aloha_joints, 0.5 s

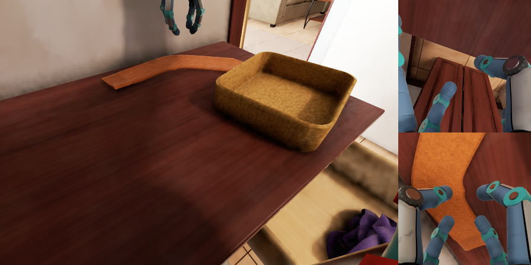R joints 73 49 -65 71 84 -88 -80, 567 -295 867, -1 -1 -100, -43 90 0, 39, tips 0 -26 123, 26 0 123, 0 26 123, -27 0 123. L joints 54 78 -47 127 89 -92 128, 363 317 913, 1 0 -100, -39 -92 0, 32, tips 0 23 123, 81 0 119, 0 -23 123, -81 0 119. Torso joints 401. Base. Head -35 45. Camera 143 -47 994, 58 -40 -71, -57 -82 0
[0.939, 1.354, -0.816, 2.224, 1.552, -1.610, 2.227, 0.26, 0.000, 0.023, 0.123, 0.081, 0.000, 0.119, 0.000, -0.023, 0.123, -0.081, 0.000, 0.119, 1.272, 0.859, -1.136, 1.238, 1.461, -1.542, -1.402, 0.31, 0.000, -0.026, 0.123, 0.026, 0.000, 0.123, 0.000, 0.026, 0.123, -0.027, 0.000, 0.123, 0.401, 0.000, 0.000, 0.000, -0.610, 0.787]

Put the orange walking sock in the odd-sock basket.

[0.939, 1.355, -0.816, 2.225, 1.552, -1.610, 2.228, 0.25, 0.000, 0.023, 0.123, 0.081, 0.000, 0.119, 0.000, -0.023, 0.123, -0.081, 0.000, 0.119, 1.248, 0.667, -1.162, 0.884, 1.404, -1.435, -1.580, 0.31, 0.000, -0.027, 0.123, 0.026, 0.000, 0.123, 0.000, 0.026, 0.123, -0.027, 0.000, 0.123, 0.400, 0.000, 0.000, 0.000, -0.610, 0.787]
